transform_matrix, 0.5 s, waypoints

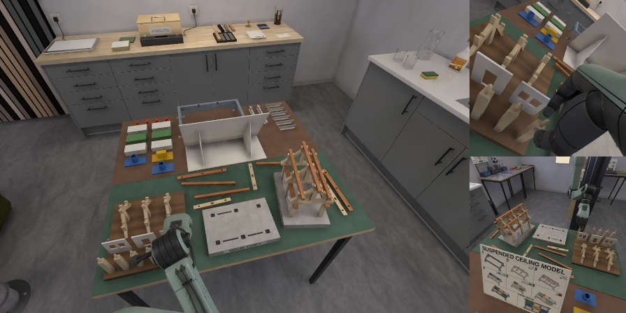R 198 432 107, 1 1 -100, 57 82 1, 13, tips 20 33 149, 21 79 150, 8 53 90, -14 49 80. Base. Head 44 45. Camera 88 57 863, 50 49 -71, 70 -71 0
matrix: -0.819 0.574 0.006 0.198 0.574 0.819 0.009 0.432 0.000 0.011 -1.000 0.107; gripper: 0.013; thumb: 0.020 0.033 0.149; index: 0.021 0.079 0.150; middle: 0.008 0.053 0.090; ring: -0.014 0.049 0.080
base: 0.000 0.000 0.000
head: 0.775 0.793

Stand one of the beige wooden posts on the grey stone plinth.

matrix: -0.812 0.583 0.010 0.198 0.584 0.812 0.019 0.432 0.003 0.022 -1.000 0.083; gripper: 0.014; index: 0.020 0.079 0.150; middle: 0.008 0.052 0.090; ring: -0.014 0.048 0.079
base: 0.000 0.000 -0.001
